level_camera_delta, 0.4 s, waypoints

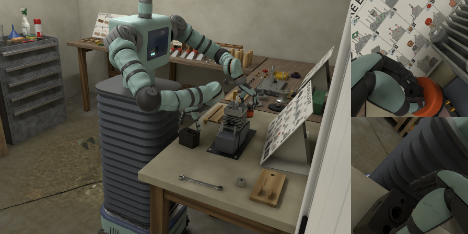R 81 600 1255, 0 100 0, -78 0 63, 81, tips 13 -11 103, 18 89 104, 3 90 106. L 354 551 1372, 0 100 0, -90 0 44, 22, tips 13 -23 104, 18 -56 105, 3 -58 105. Base. Camera 694, 1 41 91, 100 -3 0

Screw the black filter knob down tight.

R500500500t500500500i500500500m500500500 L500500500500500500483t505462480i498527487m501517494 B500500500
